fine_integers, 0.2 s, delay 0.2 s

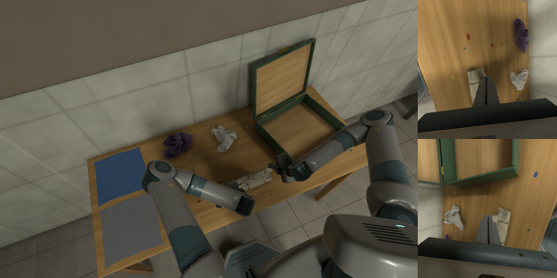R 500 -211 128, 53 0 -85, -85 0 -53, 2. L 484 49 113, 60 0 -80, 80 0 60, 2. Base. Camera 139 231 1168, 52 -16 -84, -36 -93 -4
49990,-21121,12783,-19095,19034,-5535,179,48412,4927,11299,18538,18500,6217,229,0,0,0

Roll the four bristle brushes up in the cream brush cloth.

49987,-21121,12898,-19084,19032,-5532,287,48400,4911,11419,18541,18492,6210,310,-9,0,0
